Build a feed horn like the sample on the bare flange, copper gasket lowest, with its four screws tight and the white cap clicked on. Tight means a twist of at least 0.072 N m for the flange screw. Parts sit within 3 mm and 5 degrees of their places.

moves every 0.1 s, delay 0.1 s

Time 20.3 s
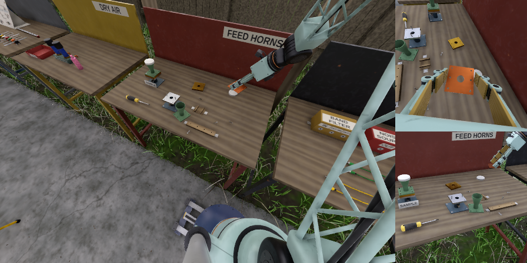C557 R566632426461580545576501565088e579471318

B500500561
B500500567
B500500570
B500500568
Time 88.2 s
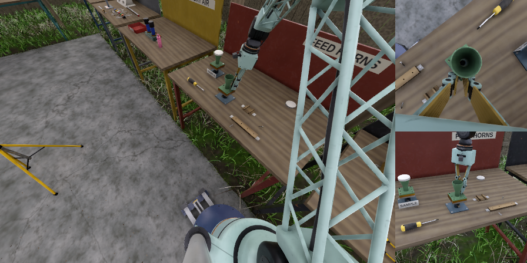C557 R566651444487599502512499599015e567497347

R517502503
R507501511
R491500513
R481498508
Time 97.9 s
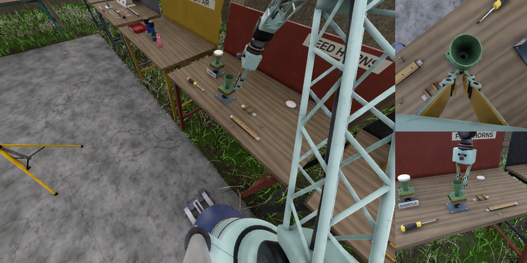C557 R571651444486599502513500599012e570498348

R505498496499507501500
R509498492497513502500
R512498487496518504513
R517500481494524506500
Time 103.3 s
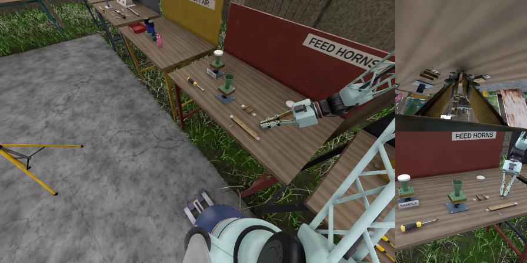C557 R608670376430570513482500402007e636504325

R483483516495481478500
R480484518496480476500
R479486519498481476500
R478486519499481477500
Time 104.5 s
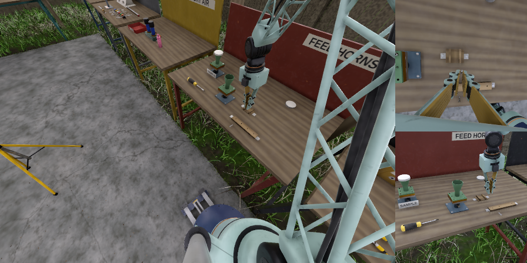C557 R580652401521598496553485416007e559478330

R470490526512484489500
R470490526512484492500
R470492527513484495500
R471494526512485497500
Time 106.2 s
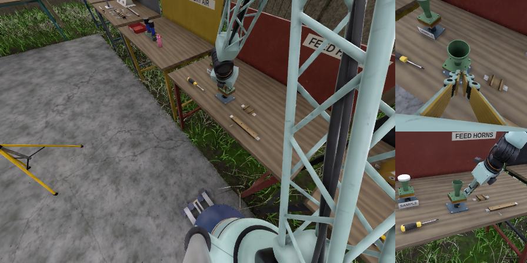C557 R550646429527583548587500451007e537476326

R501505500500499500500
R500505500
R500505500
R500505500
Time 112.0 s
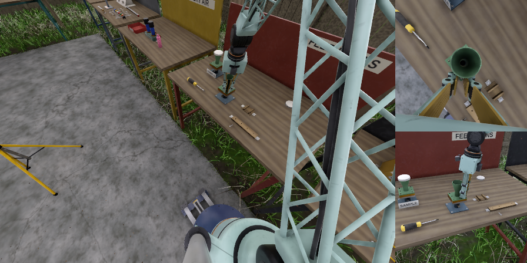C557 R552650435502599513599500487016e552486338

R503502483
R512500493
R513499508
R506498519
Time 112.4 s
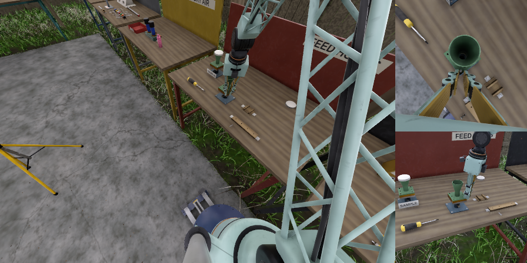C557 R554651430502599514599500488016e552483335

R497499517
R488499507
R487501491
R493503481
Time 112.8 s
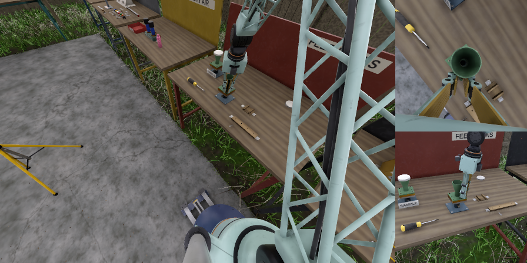C557 R552650435502599513599500487016e552486338

R503502483
R512501494
R513499508
R506498518
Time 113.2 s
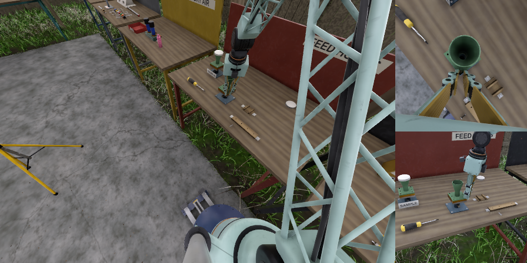C557 R554651430502599514599500488016e552483335

R497498517
R488499509
R488500502
hold
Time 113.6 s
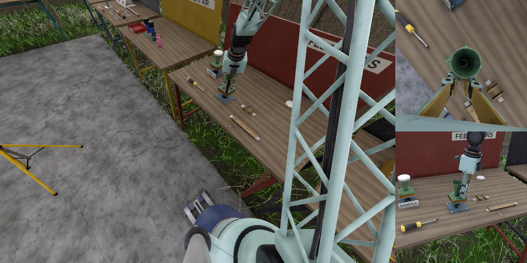C557 R552650436502599513599500487016e552486338

hold
R495502489
R495503480500500501507
R502502482
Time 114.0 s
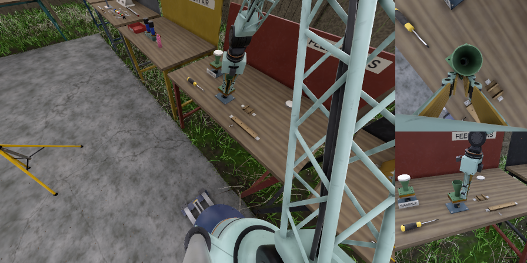C557 R551651433503599514599499487016e551485337

R511501494
R512499508
R507498519
R496498517
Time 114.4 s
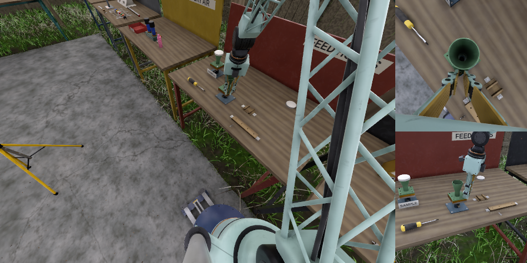C557 R554651432501599514599500488015e553484336

R488499507
R487501491
R493503481
R502502483
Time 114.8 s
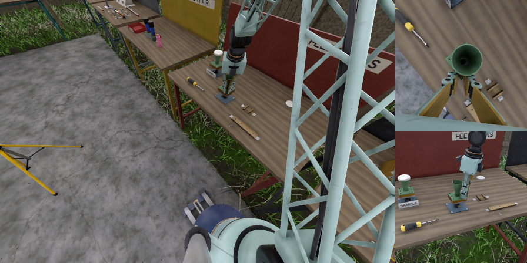C557 R551651433502599513599499487015e551485337

R511501493
R513499508
R507497518
R497498517
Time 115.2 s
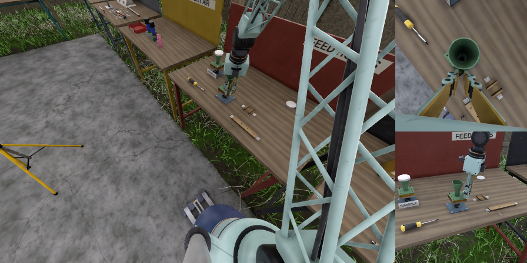C557 R554651432501599514599500488015e553484336

R488499507
R487501491
R494503481
R503502483
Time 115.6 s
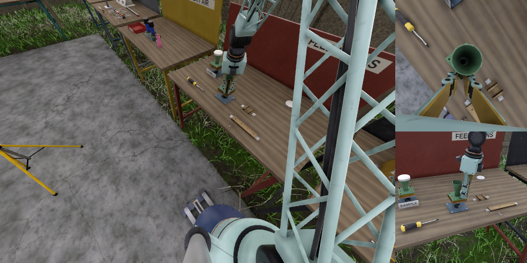C557 R551651433502599513599499487015e551485337

R511500494
R512499509
R506498519
R497499516
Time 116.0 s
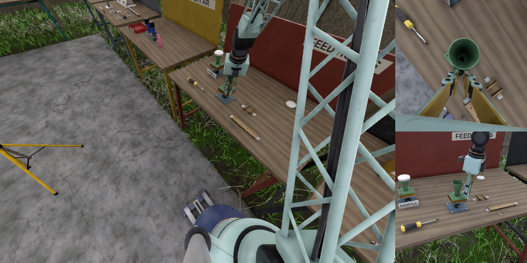C557 R554651432501599514599500488015e553484336

R489499506
R488501491
R493502482
R498498485
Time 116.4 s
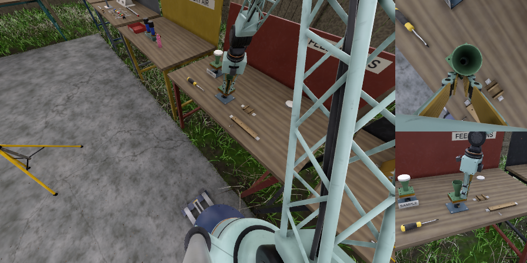C557 R551651433502599513599499487015e551485337

R504494494
R509495499
R512499499
R508504499
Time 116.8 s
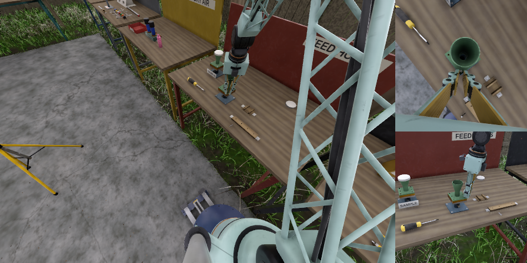C557 R554649430502599514599500487013e552482334

R502507499
hold
R500503500
hold
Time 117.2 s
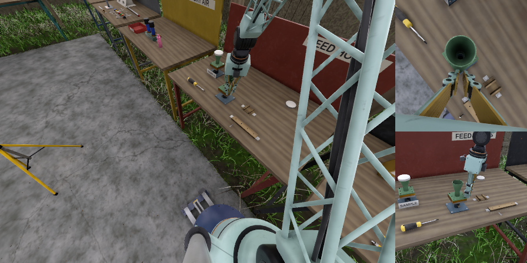C557 R555650430502599514599500487012e554483335

hold
R500500500
R499497501
R495496501
R490498501
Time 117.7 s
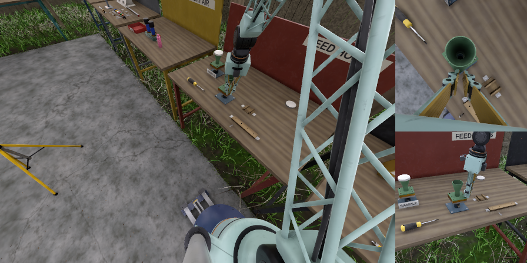C557 R555650430502599514599500487013e554483335

R492503500
R498507499
R505505498
R508501500
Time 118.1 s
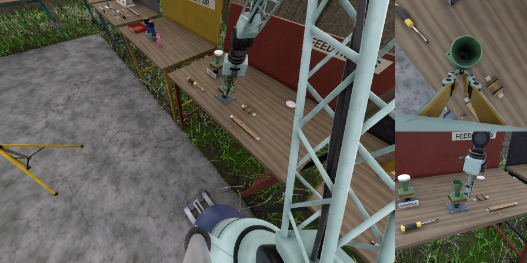C557 R552651430502599513599500487013e552483335

R507498510
R505497519
R498497517
R490499508
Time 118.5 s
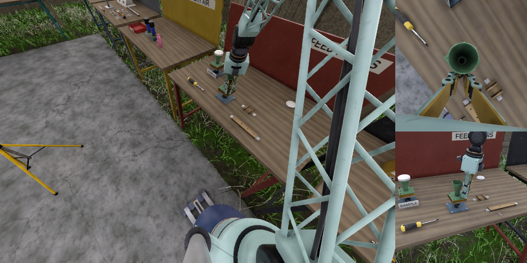C557 R554650434501599513599501488014e553485337

R488501492
R494503481
R502502483
R510500493
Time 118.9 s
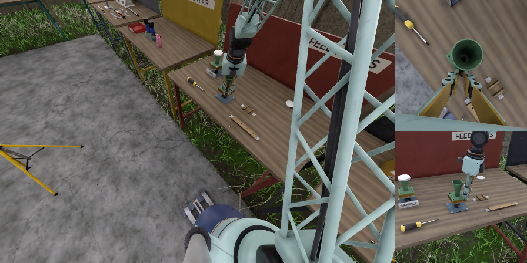C557 R551651431502599514599499487014e551484336

R512498509
R506497519
R497498517
R490499506
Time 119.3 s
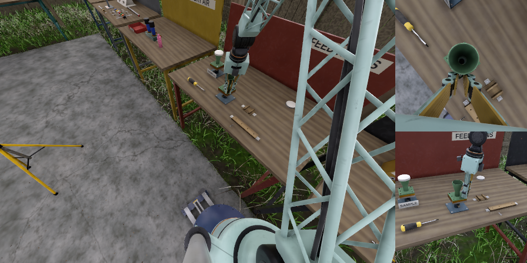C557 R554650434501599513599501488014e553485337

R489501491
R494503482
R502502483
R510501493
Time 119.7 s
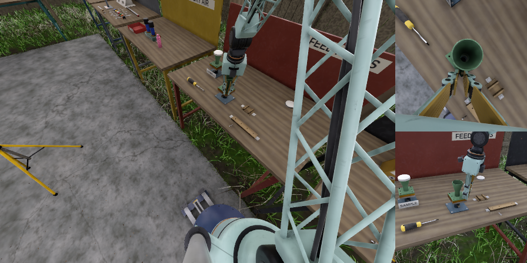C557 R551651431502599514599499487014e551484336

R511499509
R506498519
R498499517
R490500508
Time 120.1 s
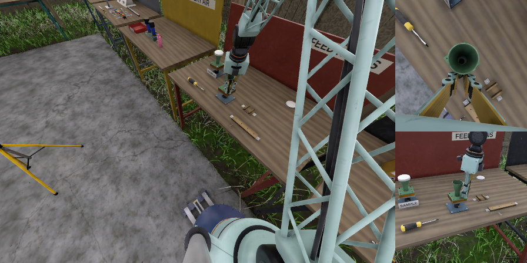C557 R554650434501599513599500488014e553485337

R490500502
hold
hold
R496502490
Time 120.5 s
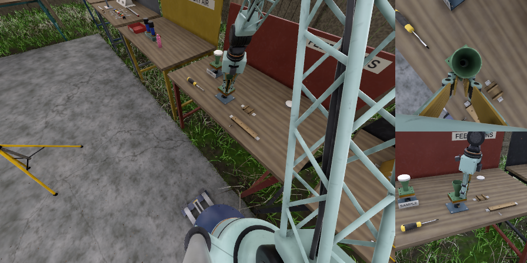C557 R552650435502599514599499487015e551486338

R496503480
R502502482
R509500494
R510498509
